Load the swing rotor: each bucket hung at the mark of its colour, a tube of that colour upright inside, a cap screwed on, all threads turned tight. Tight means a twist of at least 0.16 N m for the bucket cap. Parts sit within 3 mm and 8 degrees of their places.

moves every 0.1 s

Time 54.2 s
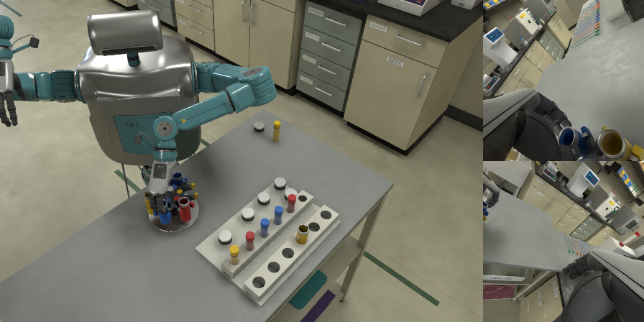C545 R343675477500600500512500401096t515488623i521606624m504606625e285674505 L445726432499600500506500600024t515473624i521434625m504435625e513662486

L500506500t502485496
L500503500
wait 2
Lt501492499i500505499m500502500
Lt499500500i500501500m500501500
Lt500501500i500499500m500499500
Lt500501500i500498500m500498500
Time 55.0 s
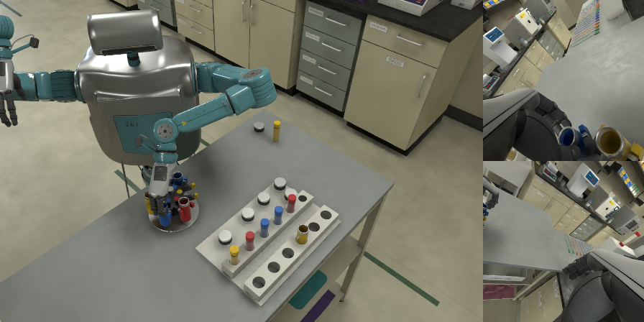C545 R343675477500600500512500401096t515488623i521606624m504606625e285674505 L445727432499600500506500600028t514475624i521432625m503433625e513663486

Lt500502500i500498500m500498500
Lt500502500i500497500m500497500
Lt500506500i500494500m500493500
Lt501505500
hold
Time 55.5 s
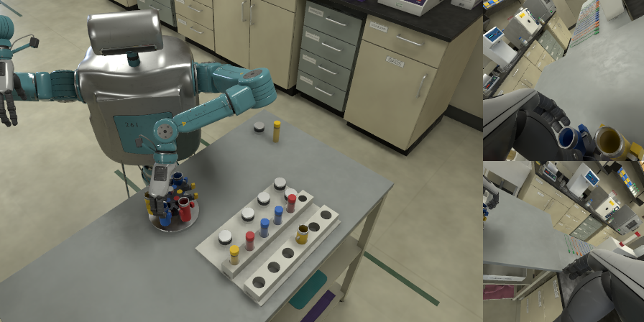C545 R343675477500600500512500401096t515488623i521606624m504606625e285674505 L445727432499600500506500600039t515480624i522426625m503426625e513663486

hold
L502494500m501500500
L506484499500499500500
L519482497500497500500t500499500i500501500
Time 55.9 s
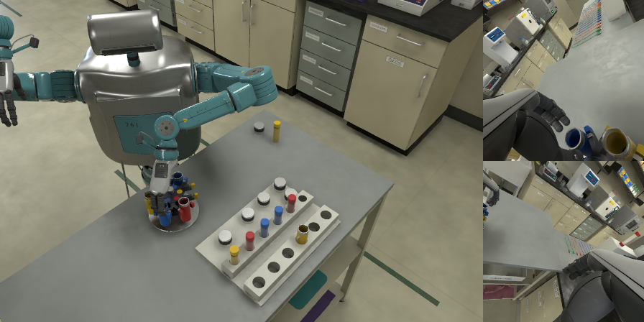C545 R343675477500600500512500401096t515488623i521606624m504606625e285674505 L447723432499600500505500600041t515481624i522426625m504426625e514662487

L537489494500496500500e522498518
L550496492500496500500e528503522
L555499491500495500500
L556501491500494500500
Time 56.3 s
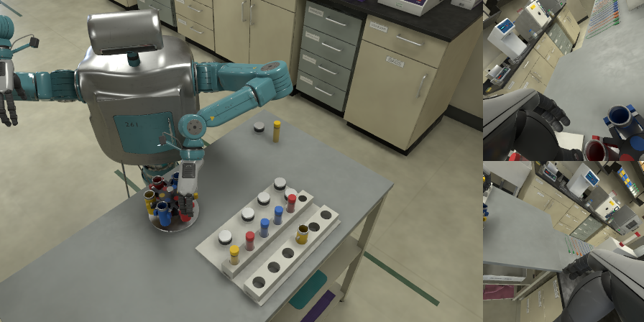C545 R344675477500600500512500401096t515488623i521606624m504606625e285674505 L468721429499600500498500600039t515480624i522426625m504426625e525663496

L556503491500494499500
L556503491500495499500e521511521
L556503491500495499500e518508521
L556503491500494500500
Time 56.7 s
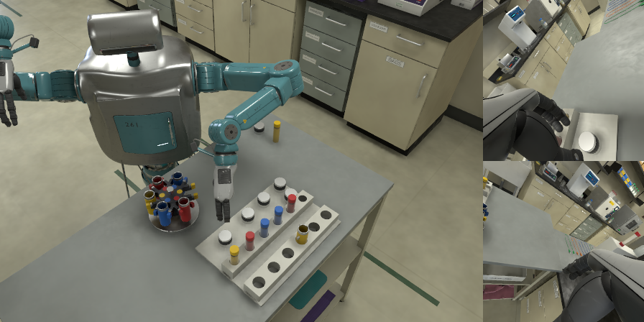C545 R343675477500600500512500401096t515488623i521606624m504606625e285674505 L492723425499600500490500599039t515480624i522426625m504426625e535668506

L556504491500494500500
L556504491500495500500
L555504491500495499500
L555505491500494499500e506506509
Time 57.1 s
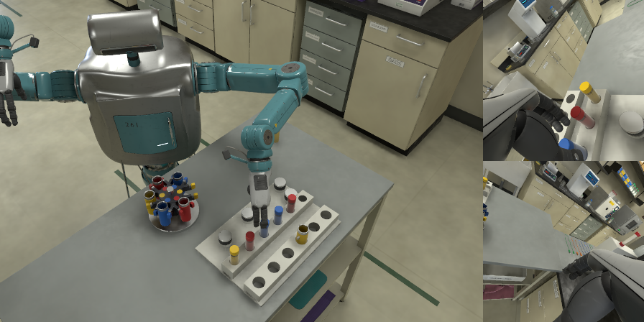C545 R343675477500600500512500401096t515488623i521606624m504606625e285674505 L516725421499600500482500598039t515480624i522426625m504426625e541673512

L556505491500494499500
L554504491500494500500
L551505492500495500500
L544504493499496499500
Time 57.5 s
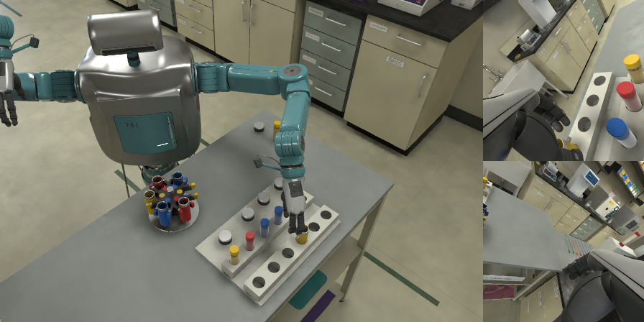C545 R343675477500600500512500401096t515488623i521606624m504606625e285674505 L538727418499600500474499597039t515480624i522426625m504426625e542676514

L534503495499496499500
L521501497
L509500498
hold
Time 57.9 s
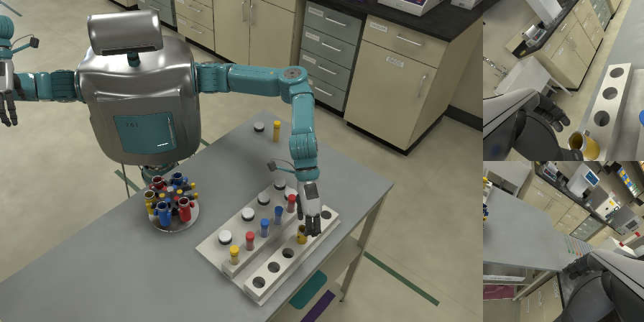C545 R343675477500600500512500401096t515488623i521606624m504606625e285674505 L546727417500600500472500596039t515480624i522426625m504426625e542678513

hold
hold
L499507501
L499514501t500497500i500503500m500503500e501500501
L500515501t500495500i500505500m500505500
